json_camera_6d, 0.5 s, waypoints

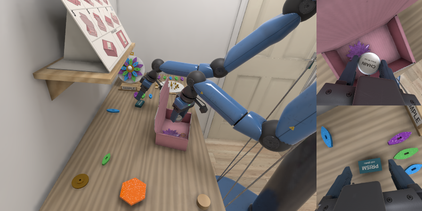R -108 -69 1046, -49 68 55, 26 -49 83, 88. L 94 54 809, -25 69 68, 77 -29 57, 52. Base. Camera 576, 7 -85 -53
{"right": {"position": [-0.108, -0.069, 1.046], "rotation": [-0.833, -0.549, -0.061, 0.263, -0.491, 0.830], "gripper": 0.088}, "left": {"position": [0.094, 0.054, 0.809], "rotation": [-0.586, -0.665, 0.462, 0.772, -0.286, 0.568], "gripper": 0.052}, "base": [0.000, 0.000, 0.000]}

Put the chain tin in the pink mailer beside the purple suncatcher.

{"right": {"position": [-0.109, -0.068, 1.045], "rotation": [-0.834, -0.549, -0.061, 0.262, -0.491, 0.831], "gripper": 0.088}, "left": {"position": [0.099, 0.063, 0.886], "rotation": [-0.544, -0.679, 0.492, 0.806, -0.262, 0.530], "gripper": 0.047}, "base": [0.000, 0.000, 0.000]}
